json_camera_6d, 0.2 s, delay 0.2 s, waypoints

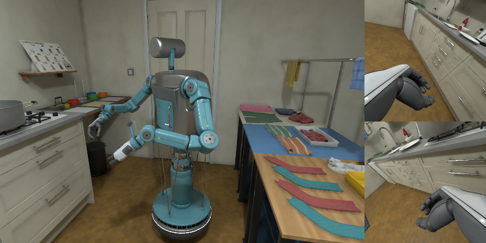R -534 90 1219, 35 72 -60, -91 41 -3, 18, tips 15 30 124, 21 63 125, 4 64 125. L -335 171 962, -65 34 69, 41 -60 68, 18, tips 15 -31 124, 21 -64 125, 4 -63 125. Base. Camera 1322, 0 -96 -29
{"right": {"position": [-0.534, 0.090, 1.219], "rotation": [-0.221, -0.560, -0.799, -0.912, 0.408, -0.034], "gripper": 0.018, "thumb": [0.015, 0.030, 0.124], "index": [0.021, 0.063, 0.125], "middle": [0.004, 0.064, 0.125]}, "left": {"position": [-0.335, 0.171, 0.962], "rotation": [-0.644, -0.722, -0.252, 0.411, -0.604, 0.683], "gripper": 0.018, "thumb": [0.015, -0.031, 0.124], "index": [0.021, -0.064, 0.125], "middle": [0.004, -0.063, 0.125]}, "base": [0.000, 0.000, 0.000]}

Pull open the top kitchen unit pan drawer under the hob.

{"right": {"position": [-0.533, 0.091, 1.219], "rotation": [-0.233, -0.557, -0.797, -0.908, 0.418, -0.027], "gripper": 0.018, "thumb": [0.015, 0.030, 0.124], "index": [0.021, 0.063, 0.125], "middle": [0.004, 0.064, 0.125]}, "left": {"position": [-0.335, 0.171, 0.962], "rotation": [-0.645, -0.717, -0.264, 0.406, -0.614, 0.677], "gripper": 0.019, "thumb": [0.016, -0.030, 0.124], "index": [0.021, -0.063, 0.125], "middle": [0.004, -0.063, 0.125]}, "base": [-0.003, -0.020, -0.216]}
